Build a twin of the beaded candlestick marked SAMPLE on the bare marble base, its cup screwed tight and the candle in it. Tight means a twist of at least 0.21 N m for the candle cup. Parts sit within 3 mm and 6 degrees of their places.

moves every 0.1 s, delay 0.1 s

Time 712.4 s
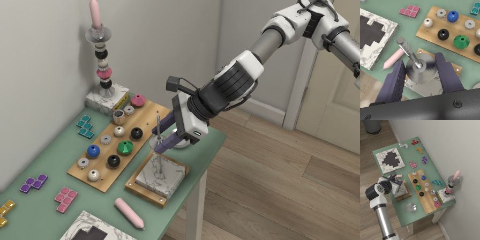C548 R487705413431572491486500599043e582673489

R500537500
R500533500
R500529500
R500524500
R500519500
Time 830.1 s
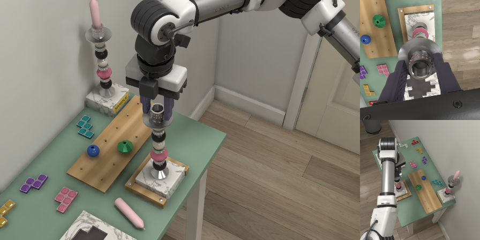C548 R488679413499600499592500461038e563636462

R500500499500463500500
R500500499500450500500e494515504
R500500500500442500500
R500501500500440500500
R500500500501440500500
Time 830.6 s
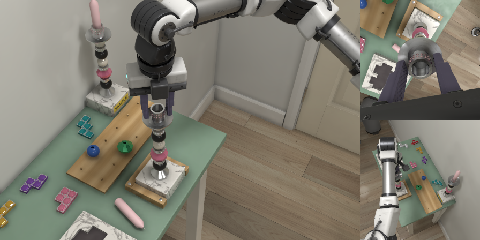C548 R488679413499600500595501531038e561642463

R500500500501440500500
R500500500500440500500
R500500500500440500500
R500500500501440500500
R500500500501440500500e500500500
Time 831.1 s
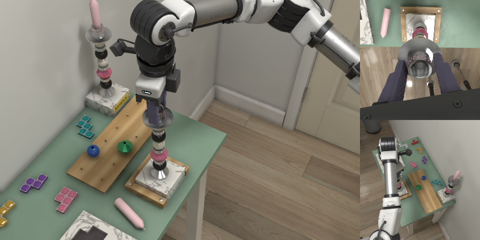C548 R488679413500600499517501599038e558647464

R500500500500440500500
R500500500500440500500
R500501500500440500500e501498500
R500500500500440500500
R501499500500440500500
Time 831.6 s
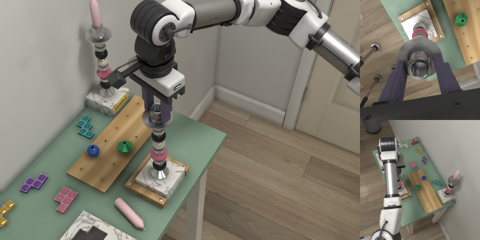C548 R488680413500600500420500561038e558648464

R500500500500440500500e501498500
R499501500501440500500
R500499500501440500500
R500500499500440500500e500501500
R500500500500440500500e502495500
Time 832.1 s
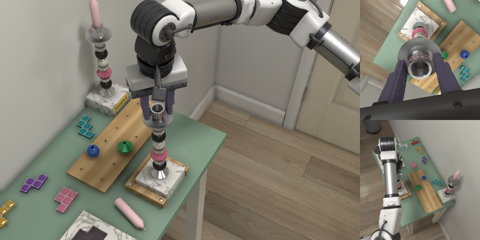C548 R488679413500600500410500457038e557649464

R500500500500440500500
R500500500500439500500e499501500
R500501500500445500500e502495500
R500500500501454500500
R500499500501469500500
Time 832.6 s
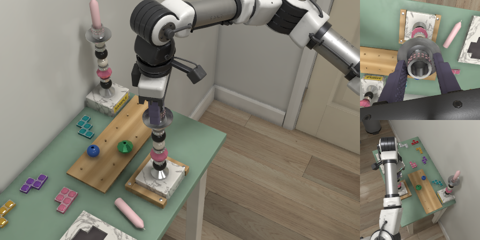C548 R488680413500600500494499400038e558648464

R500500500500486500500
hold
R500500500500500500500
hold
hold
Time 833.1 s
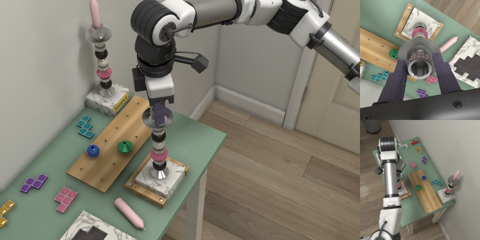C548 R488679413500600500522500402038e558648464

R500500500500500500483
hold
hold
hold
hold
hold
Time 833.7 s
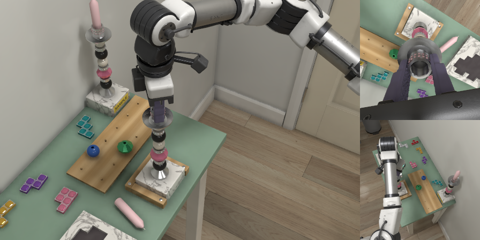C548 R488679413500600500522500402029e558648464

R500500500500508500500
R500500500500522500491
R500500500500537500500
R500500500500550500500
R500500500499557500500
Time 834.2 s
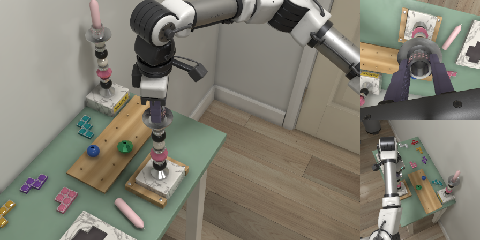C548 R488679413500600500483500401028e558647464

R500500500499560500500
R500500500500560500500
R500500499500560500500e507484497
R500500499499560501500
R500501499500560501500e503496500
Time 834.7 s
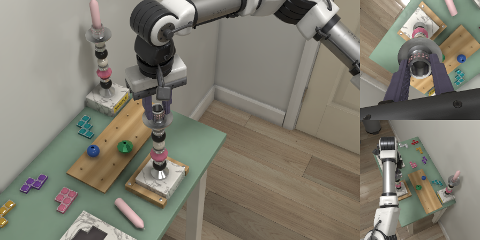C548 R488680413500600500405500469028e561640463

R500501499500560500500
R499501500499560500500e501499500
R500501499499560501500e500501502
R499501499500560501500
R499501499500560501500e499503501
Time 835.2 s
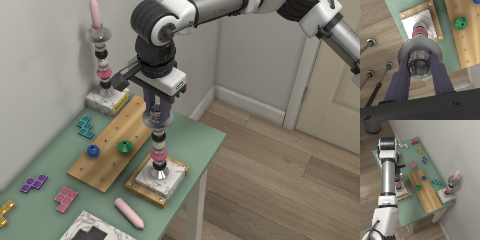C548 R489680413500600500428500569028e562638462

R499501500500560501500
R499500500499560501500e499504502
R499500500500560501500
R499500500500560501500e500501501
R499500500500560501500e499503501
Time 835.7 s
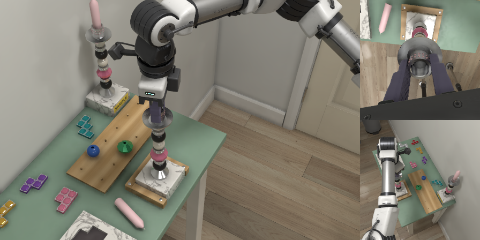C548 R489680413500600500528500596028e562638462

R499500500500560501500
R499500500500560501500e500501501
R499500500500560501500
R499500501499560500500e500501501
R499500501499555501500e500502501
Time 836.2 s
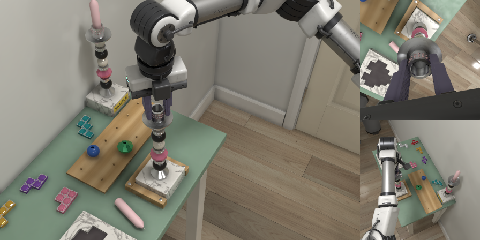C548 R488680413500600500598500520028e562638462

R499500500500546501500
R500500500500532501500
R500500501500515501500
hold
hold
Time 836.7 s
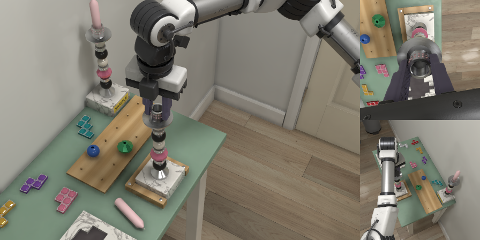C548 R488680413500600500593500462028e562637462

hold
R500500500500500501510
hold
hold
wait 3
R500500500500492500500
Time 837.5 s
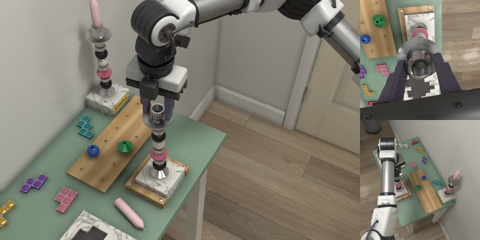C548 R488680413499600500593500462038e563637462

R500500500500478500500
R499500500500463500500
R500500500500450500500
R500501500501443500500
R500500499501440500500
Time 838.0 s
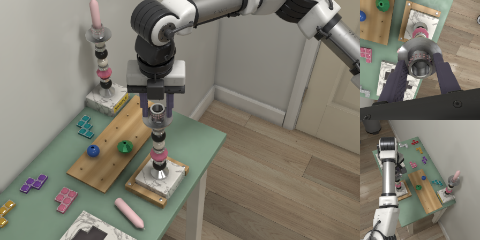C548 R488680413500600500599501510038e561640463

R500500499501440500500e493515502
R500500500500440500500
R500501501500440500500
R500500501501440500500
R500500500501440500500e499501499
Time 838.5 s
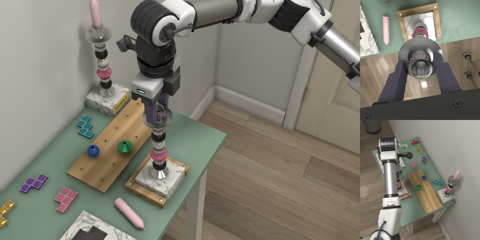C548 R488680413500600500537501593038e558647464

R500500499500440500500
R500500500500440500500
R500500500500440500500e501498500
R500500500501440500500e502493499
R500499500501440500500
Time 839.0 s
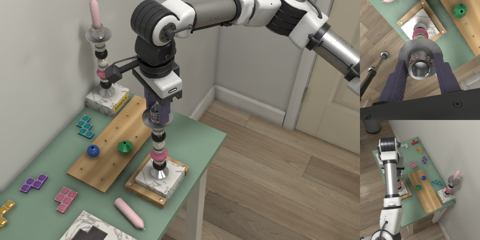C548 R488680413500600500435500576038e558649464

R500500500500440500500
R500501500500440500500e501498500
R500500500500440500500
R500499500501440500500
R500501500500440500500e501497500
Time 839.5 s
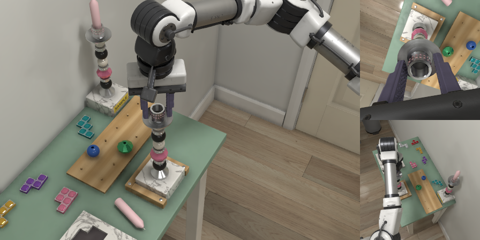C548 R488680413499600500403499477038e558648464

R500501500500440500500
R500499500501440500500
R500500500501440500500e500497499
R499500500500445500500
R500499500500454500500
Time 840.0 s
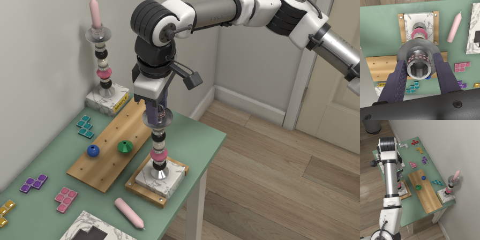C548 R488680413500600500475500403038e558648464

R500501500500469500500
R500501500500486500500
hold
hold
R500500500501500500500
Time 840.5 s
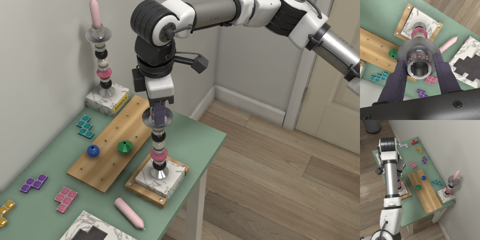C548 R488680413500600499522500402038e557650464

R500500500501500500477
R500500500500500500500
hold
hold
hold
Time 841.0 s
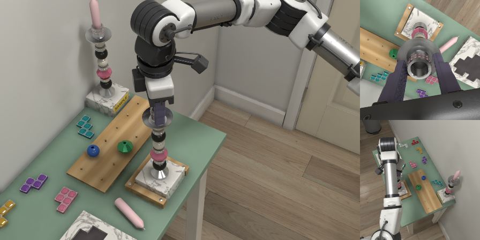C548 R488680413500600500522500402036e557650464

hold
R500500500500508500500
R500500500500521500500
R500500500500536500500e504490499
R500500500500549500500
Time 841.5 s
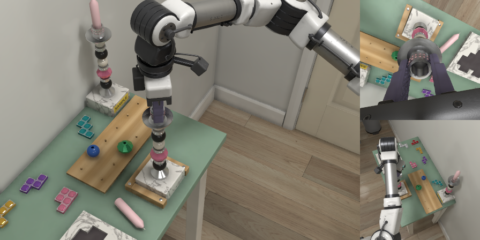C548 R488680413500600500508500400029e558649464

R500500499500556500500
R500500499499559500500
R500500499499559500500
R500500499499559500500
R500500499499559500500
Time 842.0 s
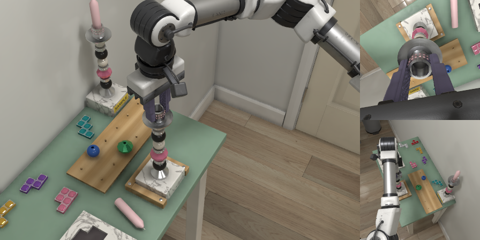C548 R488680413500600500422500438029e560643463

R500500499499559501500
R500500499499559501500e502497501
R499500499500559501500
R499500499500559501500e499502501
R500500499500559501500
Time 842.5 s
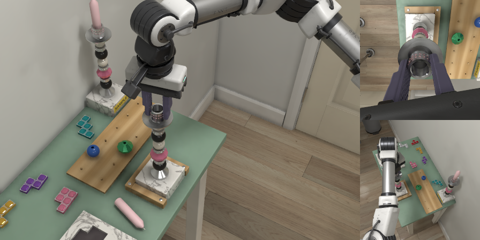C548 R488680413500600500408500539029e562638462

R500500499499559501500e499502501
R500500500499559501500e500503502
R499500500500559501500
R499500499500559500500e500500500
R499500499500559500500
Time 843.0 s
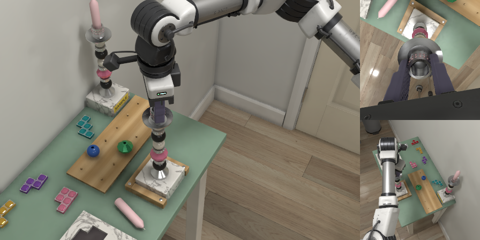C548 R488680413500600500490500599029e562638463

R500500500500559500500e499503501
R500500500499559501500e500503502
R500500500499559500500e500502501
R499500500500554500500e499502500
R499500500500545500500
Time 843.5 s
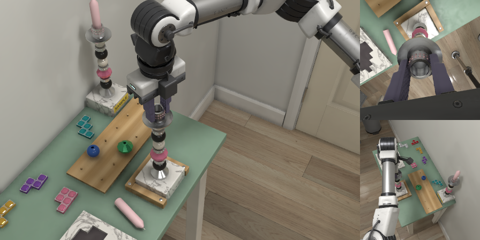C548 R488680413500600500582500557029e562639463

R500500500500531500500
R500500499500515501500
hold
hold
R499500500499501500510
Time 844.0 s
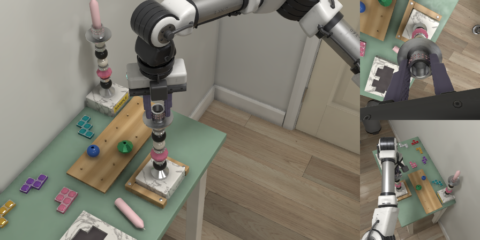C548 R488680413500600500599500515028e562638462

hold
hold
R500500499500500501500
R500498500
R500491500
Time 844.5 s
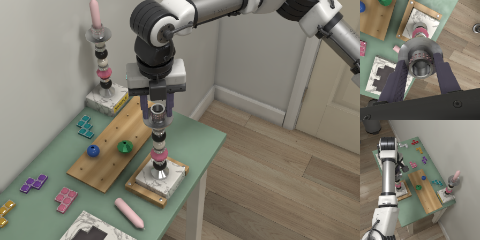C548 R488680413500600500599500514038e562638462

R500484500
R499479498501499501500
R497478496503498502500
R492482489504496503500
R487489483505495504500e488497481
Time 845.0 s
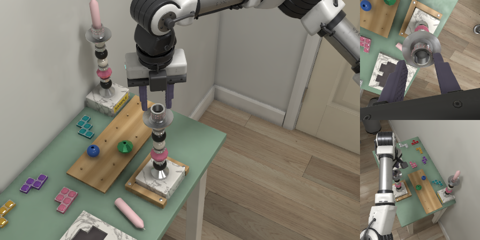C548 R488672412498600501599502515038e562634460

R484500478506494505500e481508481
R482512476507493506500e480513482
R482525477510491507500e483511484
R483536479512489508500
R485544483514488509500
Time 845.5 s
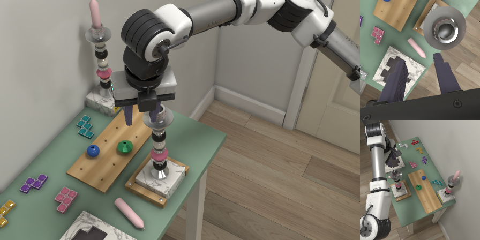C548 R479674402488598513596508528038e554637450

R487548488516487510500e488517494
R489549492517487509500e486524495
R491549493516488508500
R492549494516489507500
R494548495516489507500
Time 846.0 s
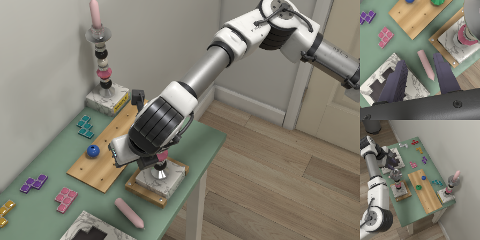C548 R473699395468588535585510551038e547646446

R494545496515491506500
R495541496513493504500
R496534495510495503500
R497528495507496502500
R497521496504497501500
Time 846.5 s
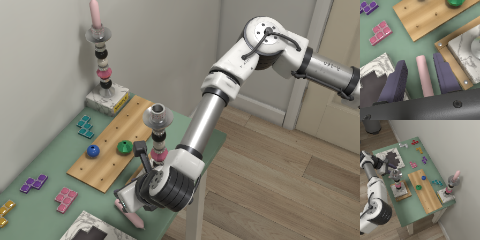C548 R470721393455574550576503565038e541653438

R498515498503498501500
R499508498
hold
hold
hold
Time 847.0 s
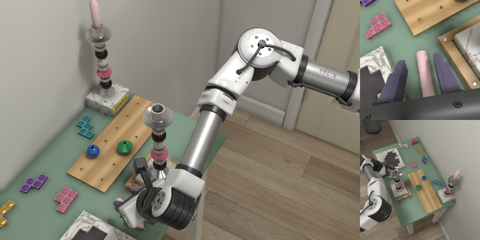C548 R469728392452571552574500568038e539657435

R499505501
R499512501
R499519500
R500522500
R500522500
R500519500
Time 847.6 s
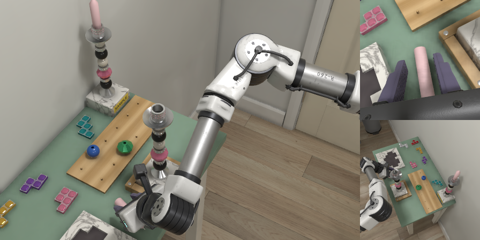C548 R469735392452571552574500568038e538661434

R500514499
R500509500
R500506500
R500504500
hold
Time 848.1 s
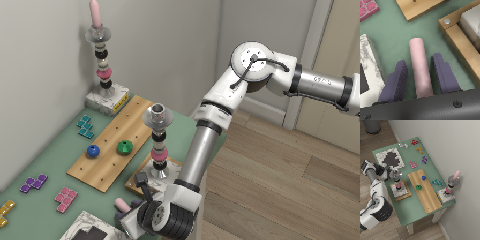C548 R469742392452570552574500568038e537665434

hold
R500500500500500499476
R500499500
hold
R500497500
R500490500
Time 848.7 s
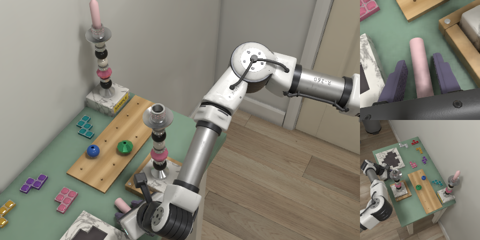C548 R469742392452571552574500568038e537665433

R500482500500499500500
R500476500503494497500
R501473500507488493500
R502471500511481488500
R504469501513475485500
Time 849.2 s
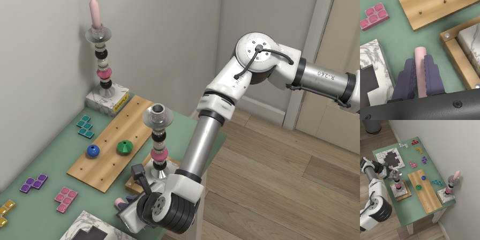C548 R469732392451571551567493574014e539658435

R506469501515472484500e511477512
R507470501517472485500e510485514
R507473501517472485500e508495516
R507475501517471485500e507500518
R507476501518471485500e507498515
